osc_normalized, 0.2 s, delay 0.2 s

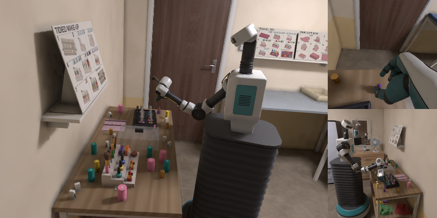R 553 -409 125, 38 -6 -93, -18 -98 -1, 15, tips 15 26 124, 16 68 125, 6 43 74, -10 40 66, -22 39 59. Base. Camera 154 1209 751, 20 -90 -39, -97 -24 8

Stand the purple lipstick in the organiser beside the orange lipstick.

[-0.021, -0.022, -0.088, -0.015, -0.060, 0.037, 0.95, 0.006, 0.031, -0.002, 0.006, -0.028, -0.002, 0.000, -0.001, -0.015, 0.000, 0.000, -0.014, 0.005, 0.006, -0.019, 0.000, 0.000, 0.000]
